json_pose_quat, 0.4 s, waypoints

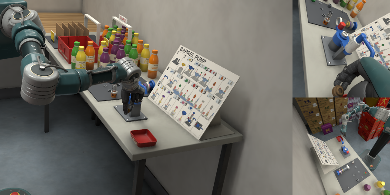R 327 -427 118, 0 1 -100, 85 52 0, 16, tips 14 30 124, 25 61 126, 6 62 125, -10 43 56, -22 42 51. Base. Camera -603 -1378 763, 67 62 -40, 71 -70 11
{"arm": {"position": [0.327, -0.427, 0.118], "rotation": [0.003, -0.490, -0.872, -0.003], "gripper": 0.016, "thumb": [0.014, 0.030, 0.124], "index": [0.025, 0.061, 0.126], "middle": [0.006, 0.062, 0.125], "ring": [-0.010, 0.043, 0.056], "little": [-0.022, 0.042, 0.051]}, "base": [0.000, 0.000, 0.000]}

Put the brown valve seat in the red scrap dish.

{"arm": {"position": [0.344, -0.491, 0.068], "rotation": [0.002, -0.455, -0.891, -0.002], "gripper": 0.002, "thumb": [0.015, 0.041, 0.121], "index": [0.023, 0.053, 0.123], "middle": [0.006, 0.057, 0.123], "ring": [-0.010, 0.044, 0.055], "little": [-0.021, 0.042, 0.051]}}
